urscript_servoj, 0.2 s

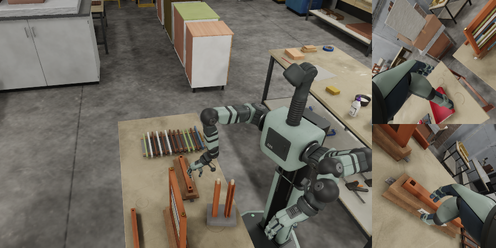R joints 107 10 -3 123 19 50 31, 391 -319 95, 0 0 -100, 86 -51 0, 42, tips 13 11 104, 20 66 105, 5 66 105, -9 34 55. L joints 158 39 29 67 56 -48 -77, 540 381 576, -1 0 -100, -94 33 1, 81, tips 13 10 103, 18 -89 104, 3 -89 105, -11 -90 102. Torso joints 810. Base. Camera 1109 677 1422, -43 -67 -61, -85 53 2
servoj([1.8636, 0.1693, -0.0601, 2.1480, 0.3248, 0.8801, 0.5474]) # right
rq_move(122) # right
set_thumb([0.013, 0.011, 0.104]) # right
set_index([0.020, 0.066, 0.105]) # right
set_middle([0.005, 0.066, 0.105]) # right
set_ring([-0.009, 0.034, 0.055]) # right
servoj([2.7553, 0.6768, 0.4996, 1.1632, 0.9741, -0.8376, -1.3515]) # left
rq_move(0) # left
set_thumb([0.013, 0.010, 0.103]) # left
set_index([0.018, -0.089, 0.104]) # left
set_middle([0.003, -0.089, 0.105]) # left
set_ring([-0.011, -0.090, 0.102]) # left
set_torso([0.810])
set_base([0.000, 0.000, 0.0000])

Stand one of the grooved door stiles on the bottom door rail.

servoj([1.9216, 0.0412, 0.1330, 2.2311, 0.7045, 0.7459, 0.9926]) # right
rq_move(121) # right
servoj([2.7592, 0.6793, 0.5002, 1.1675, 0.9757, -0.8355, -1.3510]) # left
set_base([0.000, 0.000, -0.0001])
